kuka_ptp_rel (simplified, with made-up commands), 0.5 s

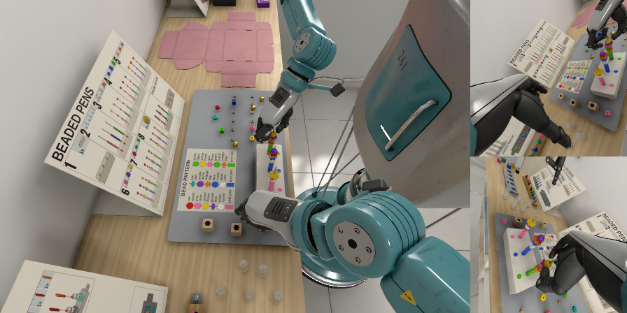R joints 69 31 -93 127 30 -71 61, 363 -15 130, 1 0 -100, 77 64 0, 13, tips 17 27 106, 17 67 108, 6 43 74. L joints 94 79 -101 136 60 -50 36, 392 250 213, 0 0 -100, -87 50 0, 70, tips 15 11 124, 16 -105 124, 6 -44 79. Torso joints 360. Base. Camera 438 398 660, 2 -55 -84, -100 -3 -1

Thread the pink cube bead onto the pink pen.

R: PTP_REL {A1 1.37, A2 0.08, A3 1.29, A4 1.26, A5 2.20, A6 -1.43, A7 -0.19}
R: GRIP(13.3)
L: PTP_REL {A1 -1.69, A2 -1.33, A3 -0.31, A4 0.55, A5 -5.02, A6 -0.92, A7 6.18}
L: GRIP(55.2)
L: SET_thumb({thumb_x 0.0, thumb_y -12.8, thumb_z 1.2})
L: SET_index({index_x -0.7, index_y 12.7, index_z 1.2})
L: SET_middle({middle_x 0.8, middle_y 0.1, middle_z -3.1})
